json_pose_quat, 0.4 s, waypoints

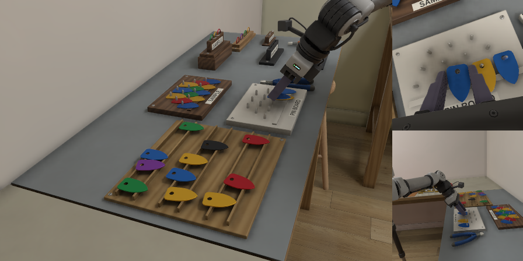R 653 -106 851, 51 -12 -85, -23 -97 1, 33. Camera 598 741 1230, 26 -83 -50, -96 -28 -4
{"arm": {"position": [0.653, -0.106, 0.851], "rotation": [0.034, 0.956, -0.109, 0.271], "gripper": 0.033}}

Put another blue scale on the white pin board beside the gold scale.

{"arm": {"position": [0.651, -0.109, 0.841], "rotation": [0.011, 0.961, -0.041, 0.272], "gripper": 0.030}}
